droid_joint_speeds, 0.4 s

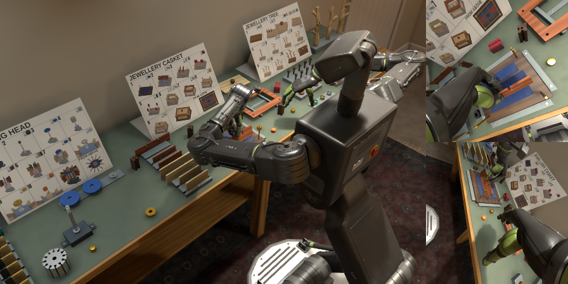R joints 49 88 -55 126 94 -49 -16, 371 -285 127, 1 0 -100, 65 76 1, 96, tips 15 -12 123, 21 106 124, 4 106 125, -13 107 122, -28 104 102. L joints 70 15 -77 93 54 -95 74, 465 -4 69, -34 0 -94, -94 -4 34, 3, tips 15 -37 125, 24 -54 126, 7 -55 126, -10 -40 63, -21 -39 58. Torso joints 394. Base. Camera -391 886 1125, 56 -50 -67, -67 -74 -1

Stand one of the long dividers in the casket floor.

[0.00, 0.00, 0.00, 0.00, 0.00, 0.00, 0.00, 0.00, 0.000, 0.000, 0.000, 0.000, 0.000, 0.000, 0.000, 0.000, 0.000, 0.000, 0.000, 0.000, 0.000, 0.000, 0.000, -0.01, -0.01, -0.01, -0.08, -0.02, 0.05, -0.05, 1.00, 0.000, 0.000, 0.000, 0.000, 0.000, 0.000, 0.000, 0.000, 0.000, 0.000, 0.000, 0.000, 0.000, 0.000, 0.000, 0.000, 0.000, 0.000, 0.000]
